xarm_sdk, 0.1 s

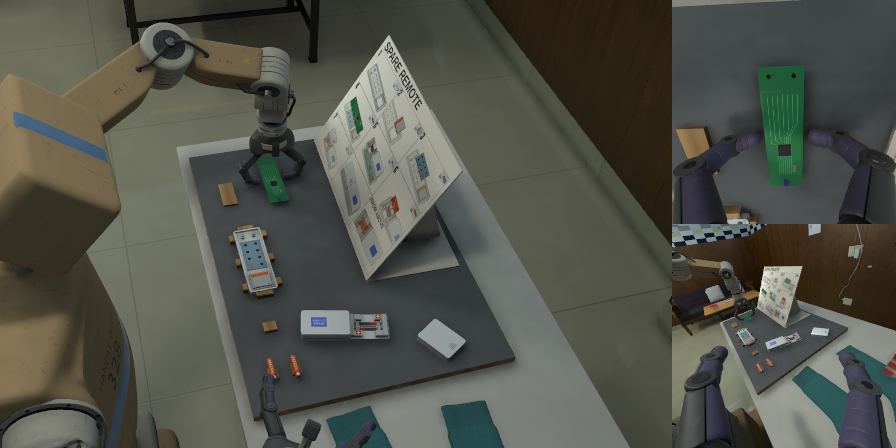R 358 -195 1061, 49 82 -31, 80 -56 -21, 126, tips 0 -74 146, 0 74 147. L 452 491 818, 0 0 -100, 100 1 0, 49, tips 0 33 130, 0 -33 132. Base. Camera 176 -723 2006, 23 65 -73, 96 -28 5
right.set_servo_cartesian([358.2, -194.6, 1061.1, -145.4, -67.9, 22.6])
right.set_gripper_position(850)
right.move_thumb(0.0, -74.4, 146.1)
right.move_index(0.0, 73.6, 146.7)
left.set_servo_cartesian([452.4, 490.7, 817.5, 180.0, 0.2, 90.4])
left.set_gripper_position(332)
left.move_thumb(0.0, 33.2, 130.3)
left.move_index(0.0, -32.7, 131.6)
base.move(0.0, 0.0, 0.0)

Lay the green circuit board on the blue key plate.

right.set_servo_cartesian([358.4, -194.5, 1061.1, -145.5, -67.9, 22.6])
left.set_servo_cartesian([452.7, 491.2, 818.1, 180.0, -0.3, 90.3])
left.set_gripper_position(271)
left.move_thumb(0.0, 28.2, 130.3)
left.move_index(0.0, -27.7, 130.6)
